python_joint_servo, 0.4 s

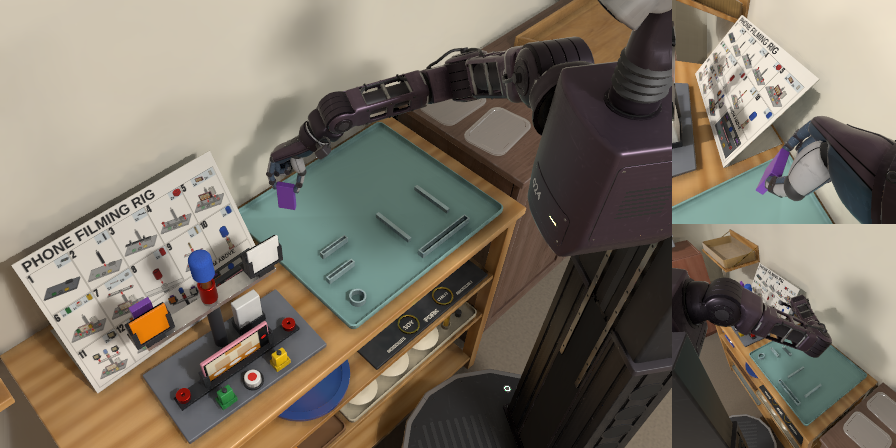R joints -1 54 -7 96 41 -48 42, 466 -382 192, 11 23 -97, 92 -40 1, 19, tips 13 17 104, 13 61 105, 6 37 53, -8 36 47, -18 35 43. Torso joints 831. Base. Camera 520 579 1184, -11 -64 -76, -98 17 -1
arm.servo_j([-0.026, 0.945, -0.128, 1.670, 0.719, -0.833, 0.737])
arm.gripper.move(0.019)
arm.move_thumb(0.013, 0.017, 0.104)
arm.move_index(0.013, 0.061, 0.105)
arm.move_middle(0.006, 0.037, 0.053)
arm.move_ring(-0.008, 0.036, 0.047)
arm.move_little(-0.018, 0.035, 0.043)
torso.move(0.831)
base.move(0.000, 0.000, 0.000)

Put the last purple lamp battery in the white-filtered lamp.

arm.servo_j([0.133, 1.042, -0.235, 1.815, 0.979, -0.936, 0.512])
arm.gripper.move(0.004)
arm.move_thumb(0.015, 0.036, 0.099)
arm.move_index(0.015, 0.042, 0.100)
arm.move_ring(-0.008, 0.035, 0.048)
